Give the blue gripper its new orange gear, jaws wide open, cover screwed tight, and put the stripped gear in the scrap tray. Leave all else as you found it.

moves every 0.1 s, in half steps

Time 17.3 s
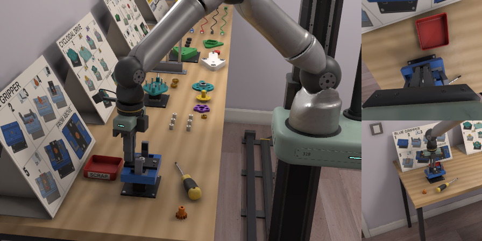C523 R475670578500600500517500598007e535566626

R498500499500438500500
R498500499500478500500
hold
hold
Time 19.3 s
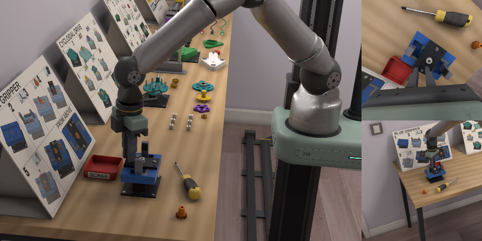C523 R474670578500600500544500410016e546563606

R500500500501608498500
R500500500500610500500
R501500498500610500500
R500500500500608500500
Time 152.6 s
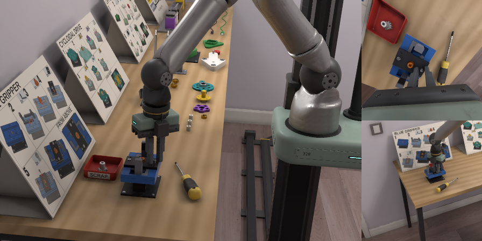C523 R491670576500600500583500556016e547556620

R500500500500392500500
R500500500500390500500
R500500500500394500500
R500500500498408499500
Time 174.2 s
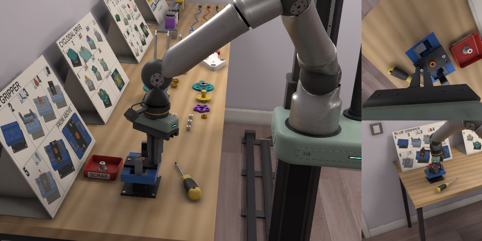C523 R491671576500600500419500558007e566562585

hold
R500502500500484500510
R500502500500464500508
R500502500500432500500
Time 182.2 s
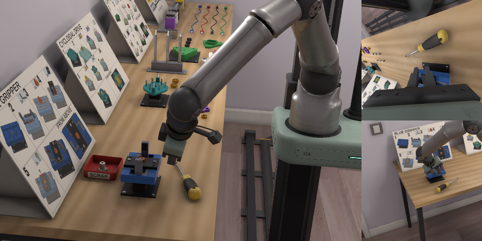C523 R503668576489584553487552415016e572563580

R518508498532426455500
R519508501536426452504
R518510498537430448500
R518508498537434443505
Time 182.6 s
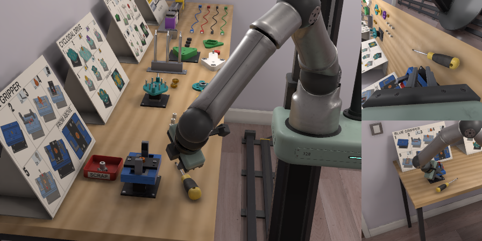C523 R507670575486572567551564442025e570567577

R517510500538436442500
R518512498538438440507
R519514496538442435500
R519516496539448433509
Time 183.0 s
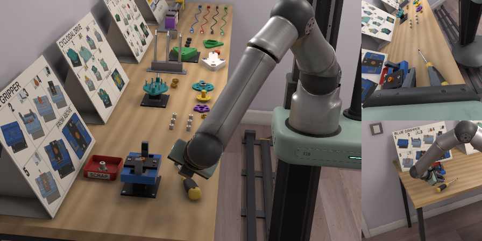C523 R510672575484560578589542486032e567573573

R516518498536456441500
R514520497530464449511
R509518499521476463500
R504518500511486476500
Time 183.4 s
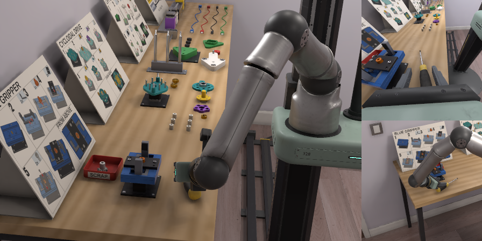C523 R513677574482548586598503519052e564581569

R502512501506494490500
hold
hold
hold
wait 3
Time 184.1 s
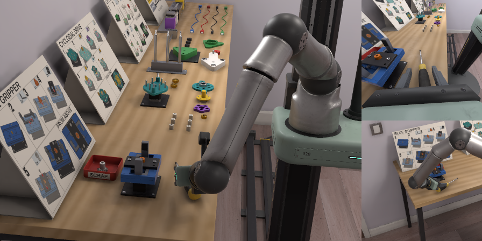C523 R513678574482547587598500521052e563582569

R502510507500492500500
R501522513500486500500
R503532510
R501538503
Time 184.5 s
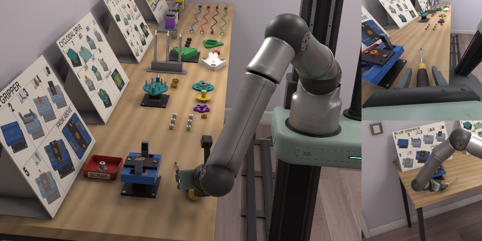C523 R514682576477547585596500527052e564583568

R501532498
R500520500
R500510500
R500504500
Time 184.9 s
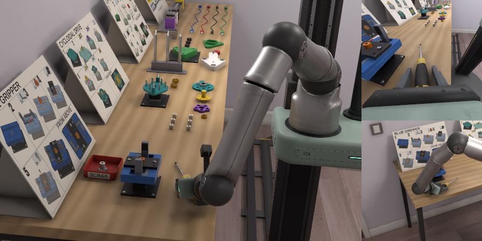C523 R514687576477547585596500526052e563587566

hold
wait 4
R500500500500500500460
R500500500500500500460
R500500500500500500460
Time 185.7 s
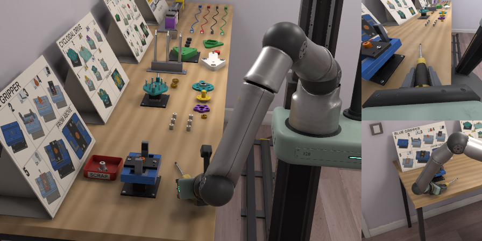C523 R514687576477547585596500526033e563587566

R500500500500500500490
R498488499498500499490
R499464497494500498490
R496440494481500493500
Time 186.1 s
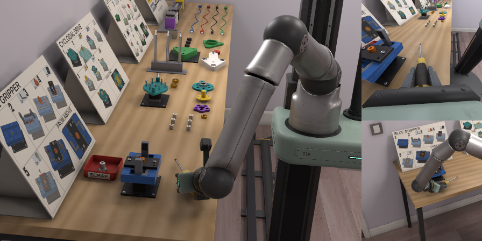C523 R513682576477550583596499527033e564583568

R490422487465498486500
R485412488452498479500
R485412488445498477500
R483416489442498478500
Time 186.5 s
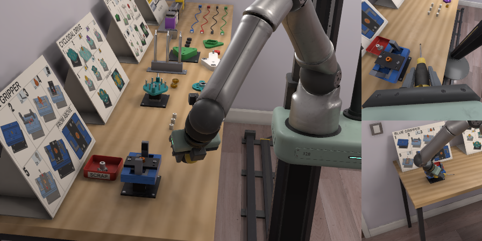C523 R510663573486580558595496529033e565561588

R479418492440496477500
R477420498437496476500
R476422501435496475500
R475426503435494475500
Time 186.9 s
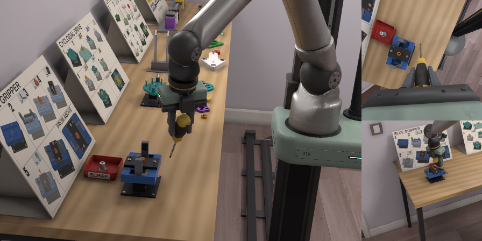C523 R505646573501599514593494535033e567546612

R474432505434492477500
R474440507437492480500
R478452507446494484500
R483468504462496487500
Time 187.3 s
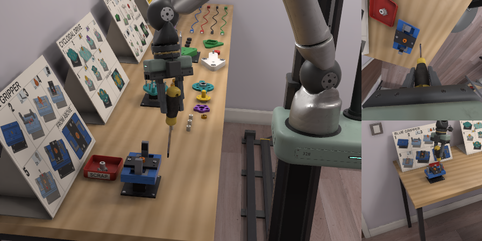C523 R500634574515595472591499542033e567543627

R490482505475498493500
R496492500485498494500
hold
hold
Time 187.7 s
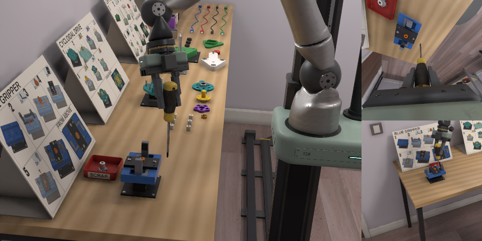C523 R499632574518591463590500543033e565543631

hold
hold
R499500502
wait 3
R480502501
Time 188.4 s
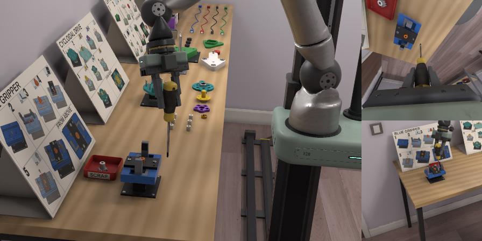C523 R499632575518591463590499543033e565543630

R463504503
R460510504
R471512504
R484514502
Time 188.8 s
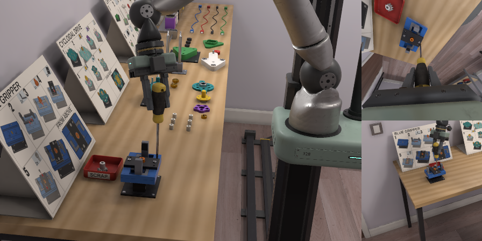C523 R492634575518591463590499543033e558547630

R496516500499500502500
R500512500
R500510500500504500500
R498510499500518500500
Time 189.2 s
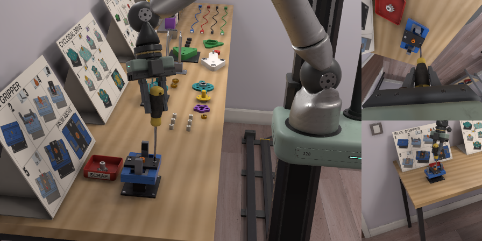C523 R491636575518591463590500543033e557547630

R498510499500532500500
R500510500502538501500
R500508500502538501500
R500508500500540500500
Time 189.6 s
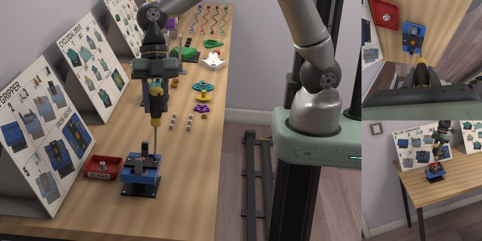C523 R491636575508591459598500521033e563544630

R498508499500540500500
R498508499503540499500
R498508499503542499500
R498508499500542500500
